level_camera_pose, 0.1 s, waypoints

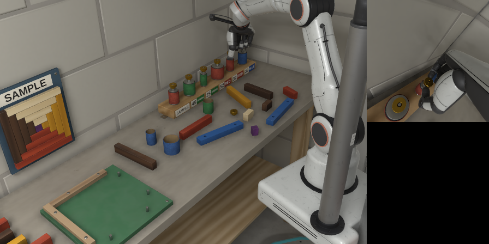R 167 733 1660, -14 99 3, 21 0 98, 16, tips 25 40 155, 24 93 156, 9 61 105, -14 57 91, -31 56 82. Base. Camera 832, -3 54 84, 100 5 0
R542683665486599503521500598016t500500500i500500500m500500500r500500500l500500500 B500500500

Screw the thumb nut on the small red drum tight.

R547683665486599502520501598016t500500499i500499500r500500502l501500501
